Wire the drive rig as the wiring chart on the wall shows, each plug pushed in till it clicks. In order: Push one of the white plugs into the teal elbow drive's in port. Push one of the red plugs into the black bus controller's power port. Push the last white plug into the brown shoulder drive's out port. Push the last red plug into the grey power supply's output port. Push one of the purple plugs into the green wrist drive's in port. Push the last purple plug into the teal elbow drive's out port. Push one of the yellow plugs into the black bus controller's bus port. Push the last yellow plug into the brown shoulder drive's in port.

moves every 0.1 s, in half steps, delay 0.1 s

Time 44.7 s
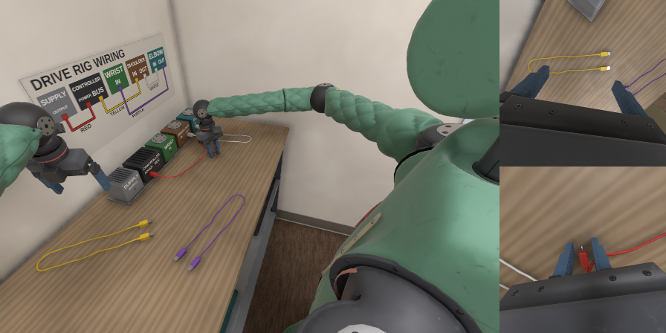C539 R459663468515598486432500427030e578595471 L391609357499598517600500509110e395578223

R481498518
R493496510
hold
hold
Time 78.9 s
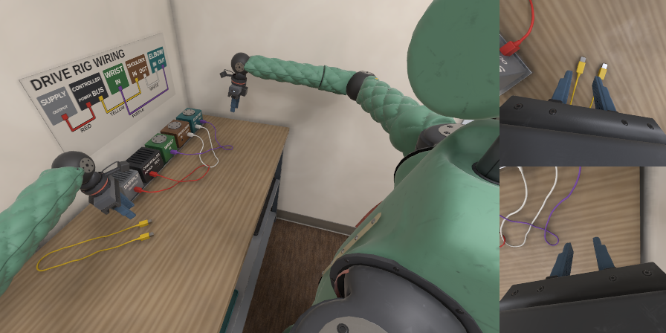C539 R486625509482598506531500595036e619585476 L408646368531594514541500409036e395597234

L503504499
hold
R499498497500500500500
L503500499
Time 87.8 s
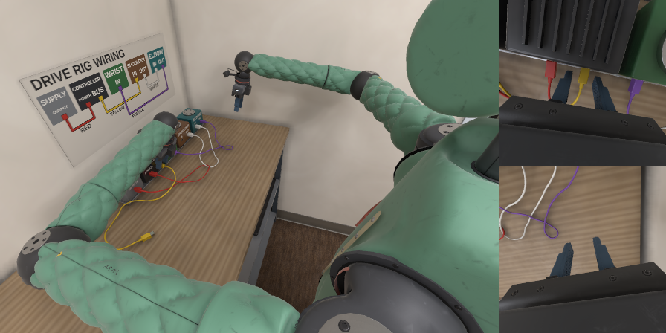C539 R488625508483598505531500595036e620584476 L409652437468594511531499595036e407604305

L523452473500502500500
L529450453500508500500
L530462435500528500500e476488449
L529478421498550499500e470492422
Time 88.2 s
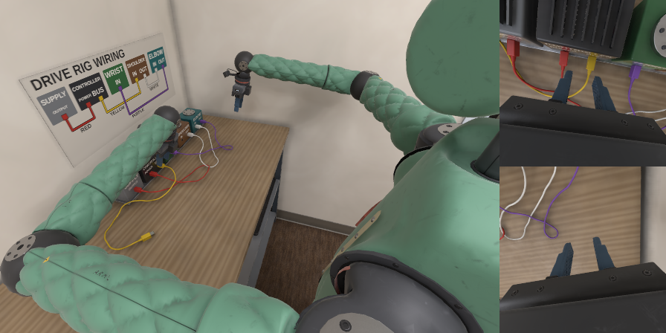C539 R488625508483598505530500595036e620584476 L415643428468594514540499592036e403601297

L524488414498568499500e469498404
L519494415500576500500e473496401
L512496416500578500500
L507496416498578499500
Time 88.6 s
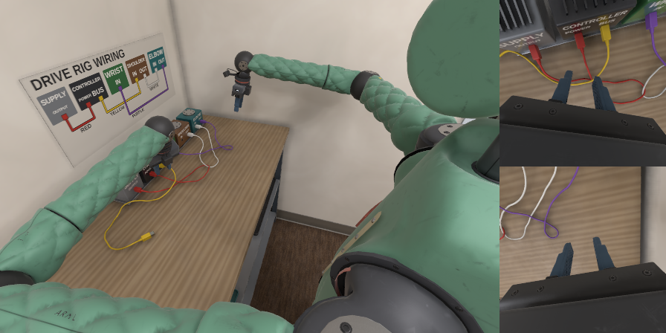C539 R488624508483598505531500595036e620584476 L419642411479594528580500559036e396599274

L503498416498578499500
L499498415500578500500
L496500413500576500500e495494404
L492500412498576499500e498490412
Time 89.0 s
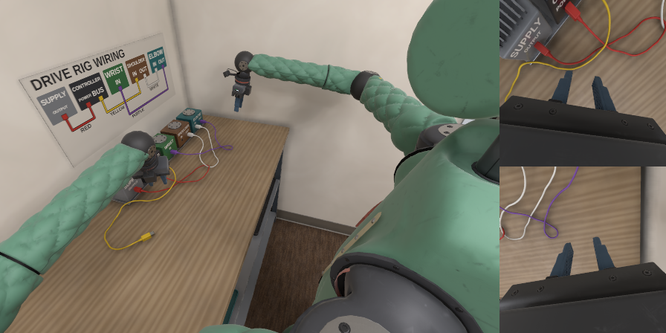C539 R488624508483598505531500595036e620584476 L420642393496594534600501507036e394598251

L492502412498578499500e502494418
L492504412501578498500e505496426
L492508412501578498500
L492512412500576500500
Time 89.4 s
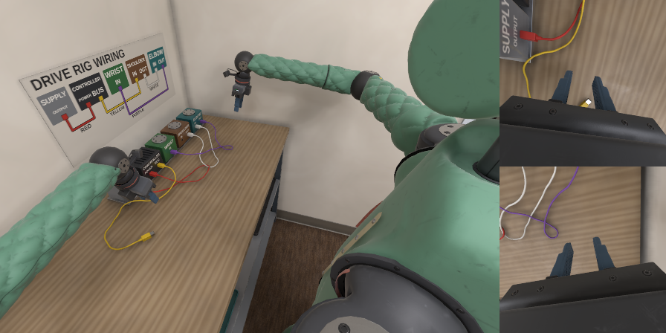C539 R488625508483598505531500595036e620585476 L418643375516594530587501451036e395595232

L490516411498564499500
L490522415498550499500
L492518433500528500500
L494514454500510500500
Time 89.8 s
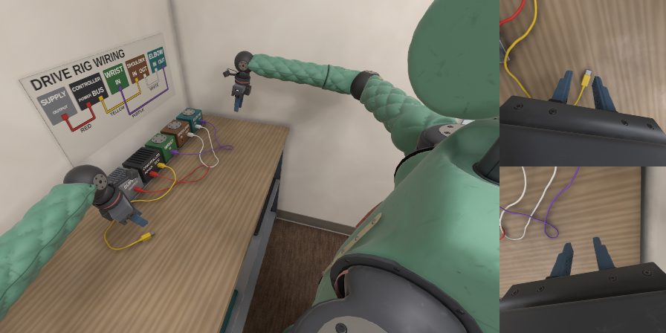C539 R487624508483598505531500595036e620585476 L416647358526594522564501423036e398596219

L498506475
hold
hold
hold
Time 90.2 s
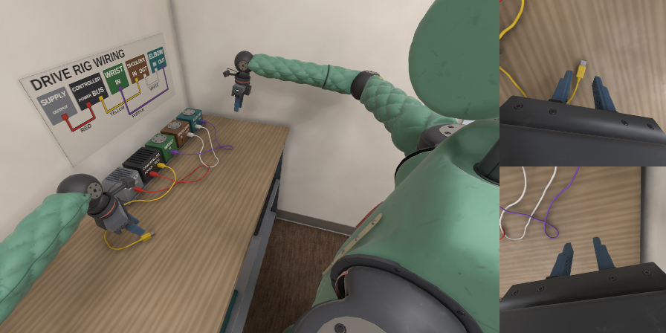C539 R487625508483598505531500595036e620585476 L416649355526594522563501423036e398596216

hold
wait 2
L502498501
hold
hold
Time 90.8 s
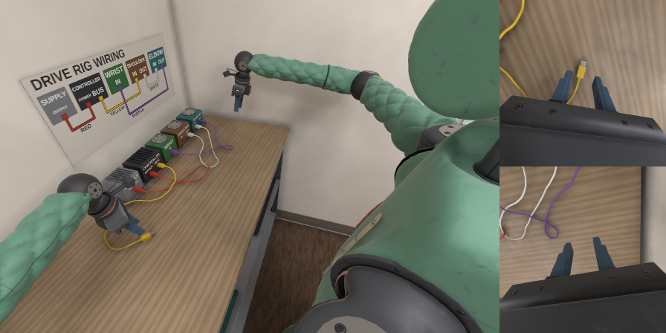C539 R487624508483598505531500595036e620585476 L416649355526594522563501423036e398596217

hold
L501518498500504500500
L501540498500508500500
L500552500500508500500
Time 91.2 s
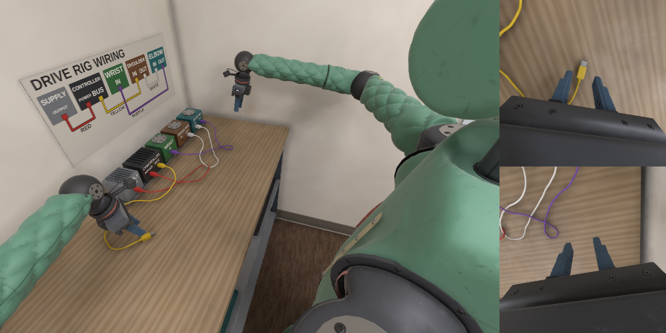C539 R488624508483598505531500595036e620585476 L416653355527594521561500421036e399598217

L500552500500506500500e498518519
L501540498
L501526498
L503510499
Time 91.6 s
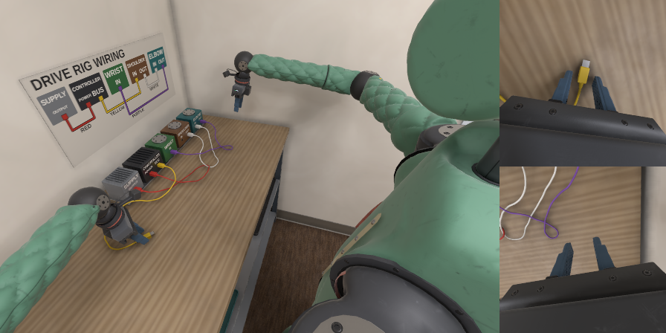C539 R487625508483598505531500595036e620585476 L416662355527594520559500419036e399600218

L503502499
hold
L501498498500500500464
hold
L501498498
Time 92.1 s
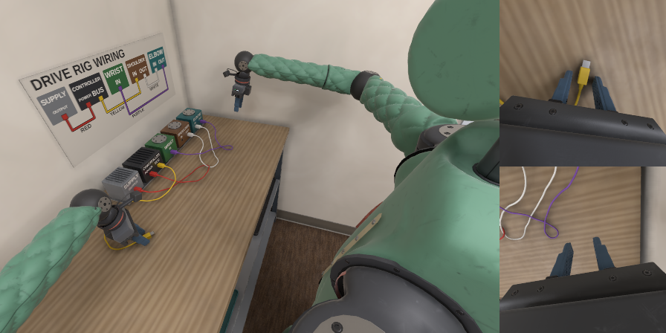C539 R487624508483598505531500595036e620585476 L416663356527594520559500419033e399600218

hold
hold
L501498498
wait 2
L503478503
L505454513
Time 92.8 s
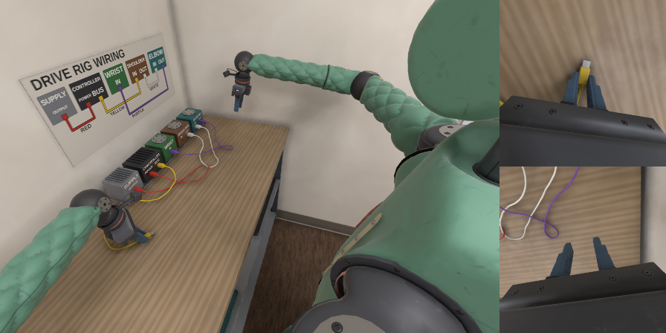C539 R487624508483598505531500595036e620585476 L416663356527594520559500419015e399600218

L509430525500496500500
L512418538500490500500
L516424559500478500500
L521442578500464500500e484488578
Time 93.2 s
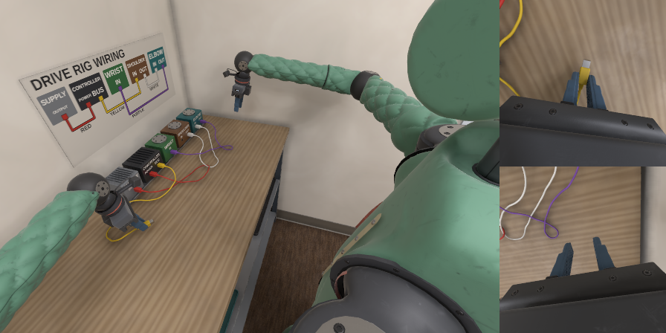C539 R487624508483598505531500595036e620585476 L417648362526594522564500423015e396597226

L526464598500450500500
L526478611502440501500
L530490624502432501500
L532494629502428501500
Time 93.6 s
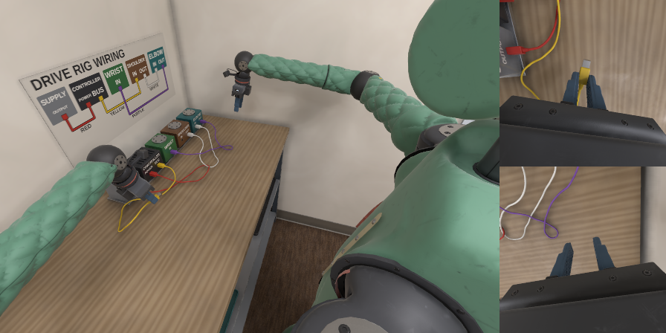C539 R487625508483598505531500595036e620585476 L422642384516594530588500453015e394597247

L532500629502428501500e508512645
L532502629502426501500e515510648
L530502628502428501500e524510652
L531502626501428503500
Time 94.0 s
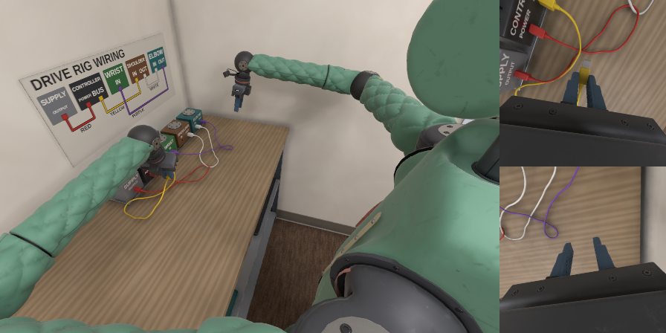C539 R488625508483598505531500595036e620584476 L429642413499594534600500505015e397598277

L528502623501428503500
L532504624502426501500
L532504624502426501500e570508662
L531504620501428503500e580502658
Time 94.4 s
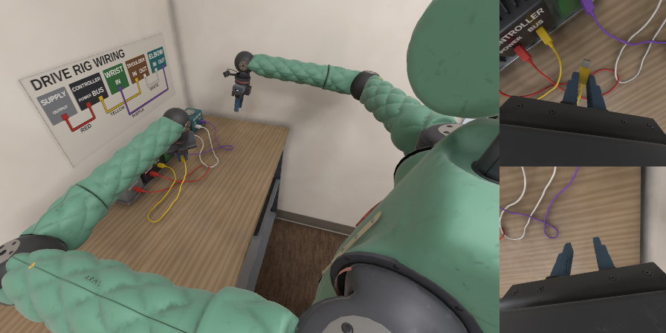C539 R488625508483598505531500595036e620584476 L435643440482594528584500555015e407599308

L531504622502428501500e595504660
L526508618502432501500e605506651
L515512608502444501500e606506634
L499518593501458503500e599504610
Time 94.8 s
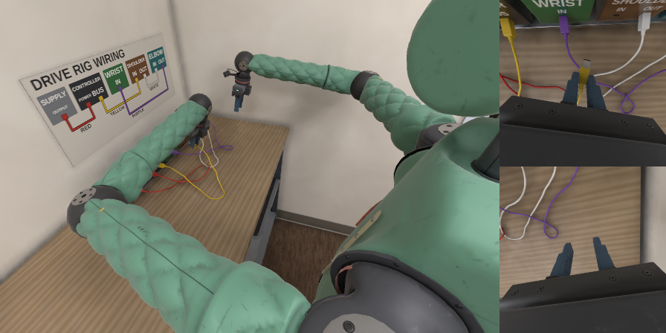C539 R488625508483598505531500595036e620584476 L441645466470594515546500589015e426599338

L478526571502474501500e581504585
L462532549502488501500
L456532527
L460526513
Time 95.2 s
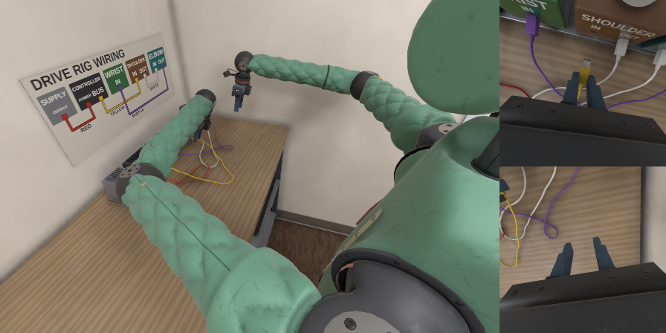C539 R487625508483598505530500595036e620584476 L436652481468594510530500595015e437599349

L475512502
hold
L500498496
hold
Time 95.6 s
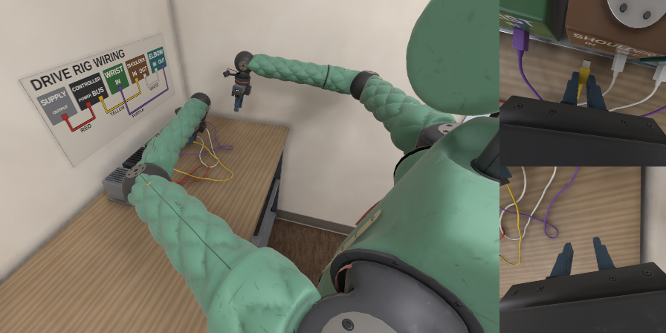C539 R488625508483598505531500595036e620584476 L432655483467594511531500595015e438600349

L499498497
hold
L499496497
L494496498
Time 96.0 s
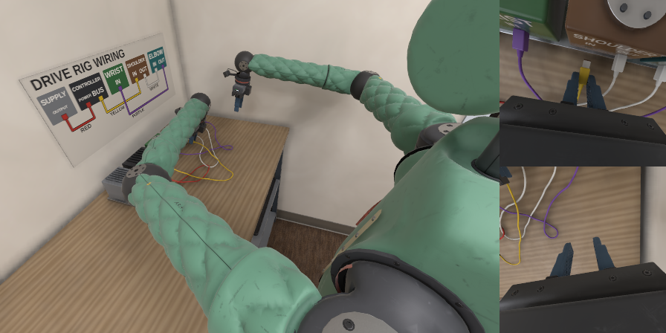C539 R488625508483598505531500595036e620584476 L432655483467594511531500595015e438600349

L492496499
L492496499
L492496499
L492496499
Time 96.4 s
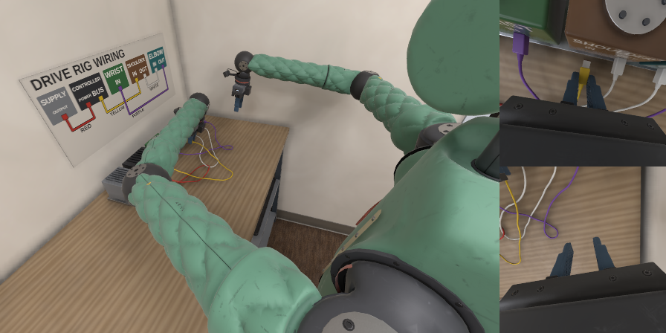C539 R488625508483598505531500595036e620584476 L430655483467594511531500595015e438600350

L492496499
L492496499
L491496501
L491496501
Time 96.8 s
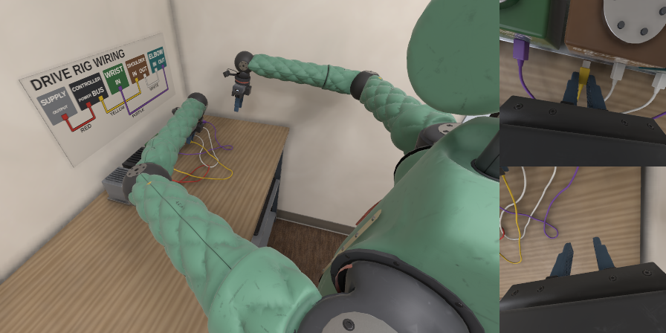C539 R488625508483598505531500595036e620584476 L428655483467594511531500595015e438600350

L491496501
L491496501
L491496501
L488496502
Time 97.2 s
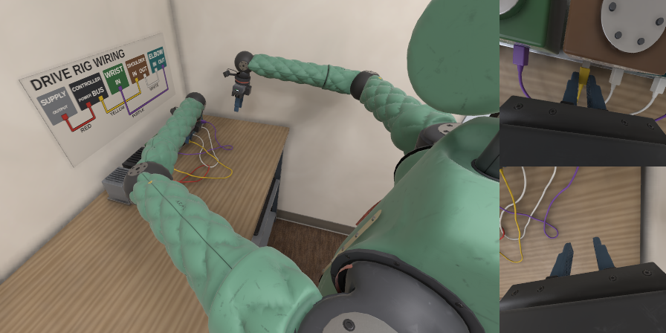C539 R488624508483598505531500595036e620584476 L426655484468594510531500595015e439600351

L488496502
L488496502
L486496503
L483496504
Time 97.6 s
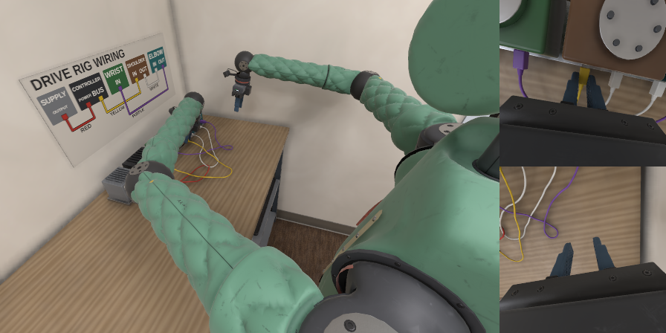C539 R488624508483598505531500595036e620584476 L425655484468594510531500595015e440599351

L483496504
hold
L500496496502500501500
hold
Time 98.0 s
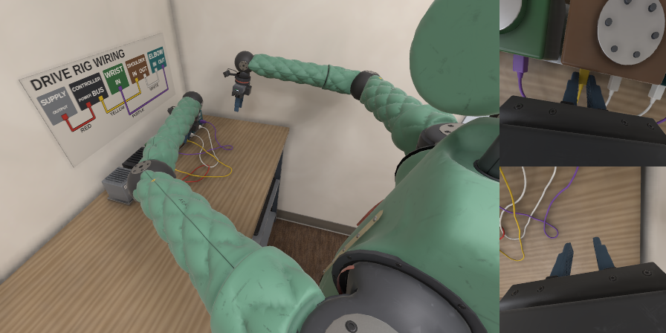C539 R488625508483598505531500595036e620584476 L424655485469594509531501595015e440599352

L502498496501500503500
L499496497
hold
L499496497
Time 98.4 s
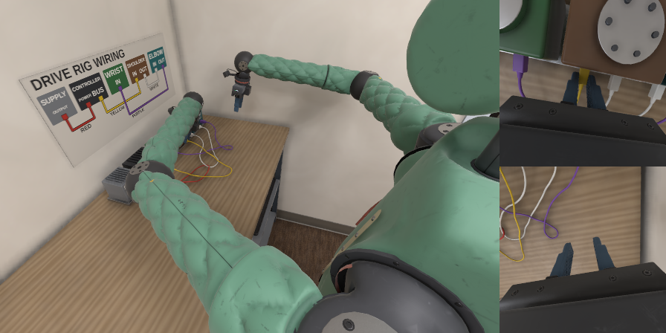C539 R488625508483598505530500595036e620584476 L424655485468594510531501595015e440599351

L499496497502500501521
hold
L501494498
hold
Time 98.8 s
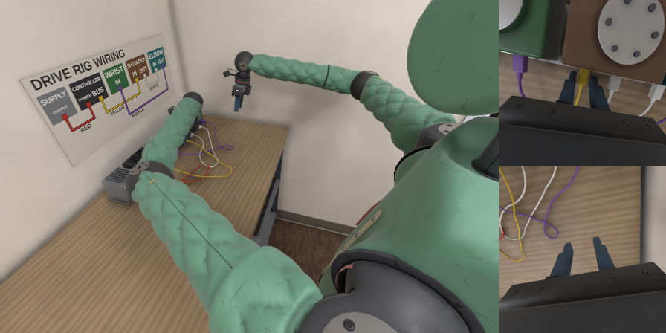C539 R487625508483598505531500595036e620584476 L424655485468594510531500595036e439599351

L503492497
L502490494
L505484493
L509470493
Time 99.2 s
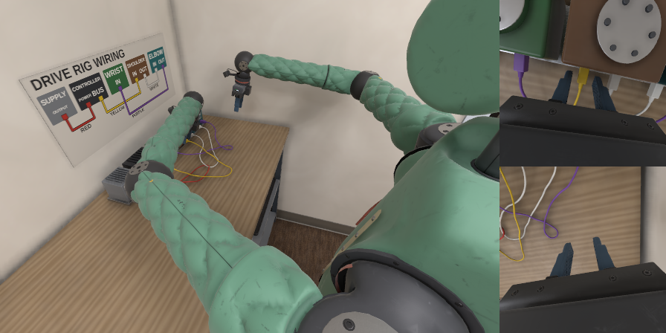C539 R488625508483598505531500595036e620584476 L424653485467594510531500595036e439599351

L524452491
L545434482
L569424475e501476507
L588422468e501476507
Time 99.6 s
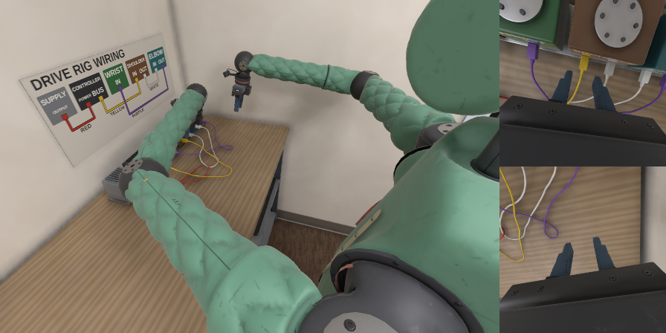C539 R488625508483598505531500595036e620584476 L433641482467594511531500595036e436595349

L595424467e506484507
L588428468e510482513
L569436475
L549448482
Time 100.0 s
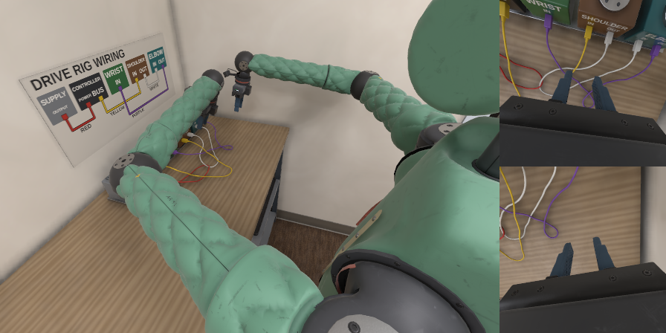C539 R488624508483598505531500595036e620584476 L451627476467594511531500595036e434590348

L531466487
L515484491
hold
hold
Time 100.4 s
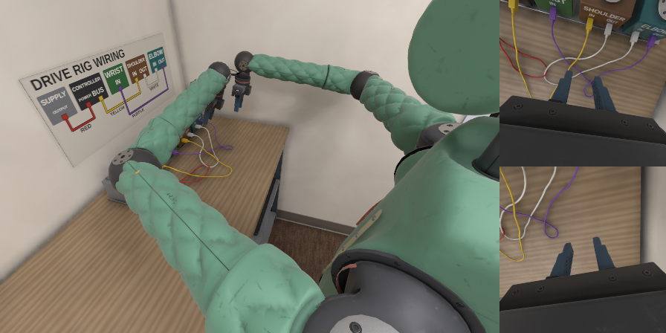C539 R487625508483598505531500595036e620584476 L455623475467594511531500595036e434589349

L499496497
hold
hold
hold
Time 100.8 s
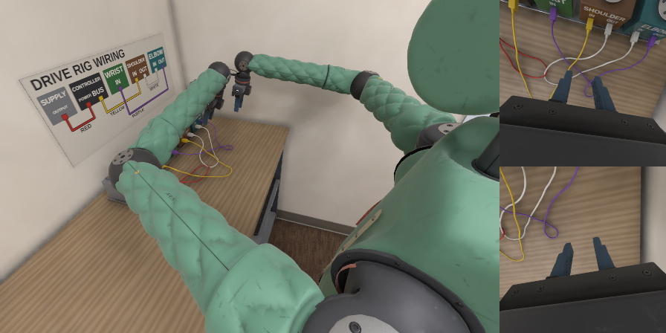C539 R488625508483598505531500595036e620584476 L455622475467594510531500595036e435588349

hold
hold
hold
hold
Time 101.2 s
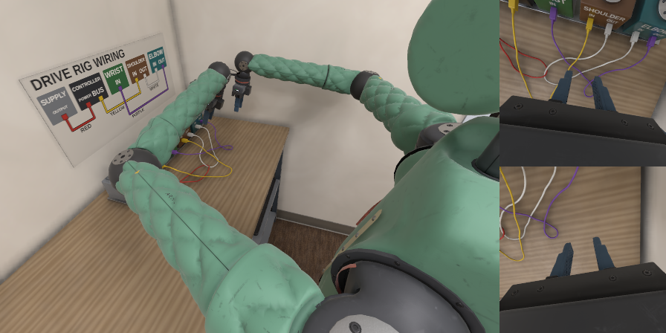C539 R488625508483598505531500595036e620584476 L455622475467594510531500595036e435588349

hold
hold
hold
hold
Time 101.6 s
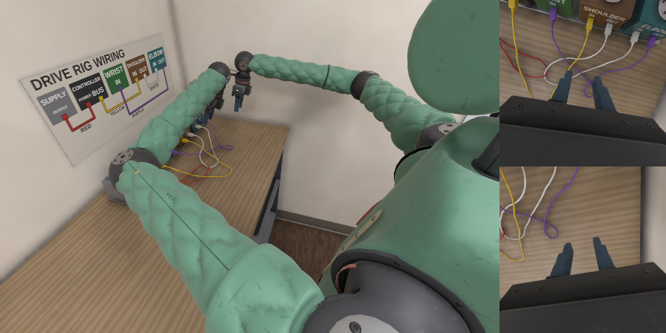C539 R488625508483598505531500595036e620584476 L455622475467594510531500595036e435588349

done
